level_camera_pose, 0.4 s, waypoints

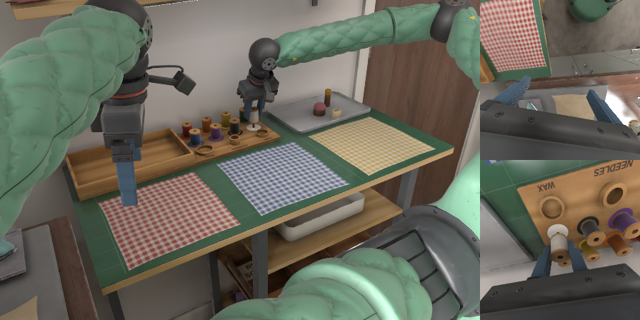R 20 514 1119, -17 94 30, -88 0 -48, 31. L -173 322 500, -8 100 -1, 17 0 -99, 110. Base. Camera 574, -2 52 85, 100 4 0
R505629530483594530412500452031 L457580375492600499517500401110 B500500500

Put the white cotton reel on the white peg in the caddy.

R505631530483594530412500452028
